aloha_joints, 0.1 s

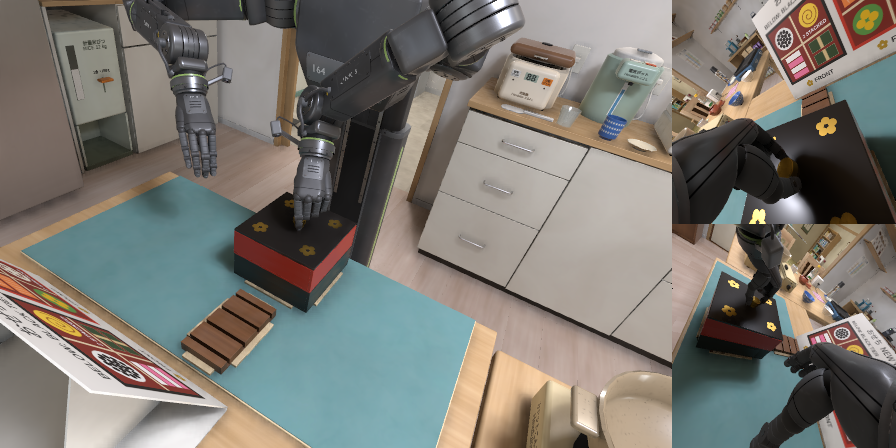R joints 75 59 -86 127 69 -52 16, 430 -116 900, 0 0 -100, 57 82 0, 81, tips 13 -10 103, 18 89 104, 4 89 105, -10 90 102, -24 87 86. L joints 112 16 -135 128 58 -76 149, 420 102 857, 0 0 -100, -87 -50 0, 10, tips 13 -24 104, 13 -55 105, 6 -38 53, -8 -35 47, -18 -35 43. Torso joints 682. Base. Camera 927 381 1281, -75 -31 -59, -48 86 17
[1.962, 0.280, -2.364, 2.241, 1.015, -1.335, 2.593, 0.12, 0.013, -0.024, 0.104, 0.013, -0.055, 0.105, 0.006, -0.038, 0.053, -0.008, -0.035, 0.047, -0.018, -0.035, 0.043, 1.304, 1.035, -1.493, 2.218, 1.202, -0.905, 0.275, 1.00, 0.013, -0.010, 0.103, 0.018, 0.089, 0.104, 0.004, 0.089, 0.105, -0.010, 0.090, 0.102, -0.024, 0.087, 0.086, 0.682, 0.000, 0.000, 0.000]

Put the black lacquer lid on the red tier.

[1.957, 0.279, -2.366, 2.237, 1.011, -1.335, 2.594, 0.12, 0.013, -0.023, 0.104, 0.013, -0.056, 0.105, 0.006, -0.038, 0.053, -0.008, -0.035, 0.048, -0.018, -0.035, 0.043, 1.304, 1.035, -1.493, 2.217, 1.203, -0.905, 0.274, 1.00, 0.013, -0.010, 0.104, 0.018, 0.088, 0.104, 0.004, 0.090, 0.105, -0.010, 0.089, 0.102, -0.024, 0.087, 0.086, 0.682, 0.000, 0.000, 0.000]
